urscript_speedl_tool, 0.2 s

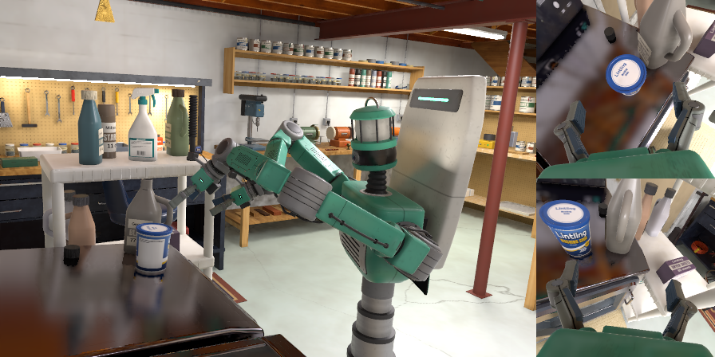R -171 416 1505, -88 47 -5, -5 1 100, 116. L -243 350 1317, -68 72 14, 25 5 97, 116. Base. Camera 629, 1 20 98, 100 -5 0

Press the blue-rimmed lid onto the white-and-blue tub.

speedl(in_tool([0.000, -0.002, -0.001, 0.00, 0.00, 0.00]), a=5) # right
rq_move(0) # right
speedl(in_tool([-0.020, 0.003, -0.081, 0.00, 0.00, 0.00]), a=5) # left
rq_move(1) # left
set_base([0.000, 0.000, 0.00])
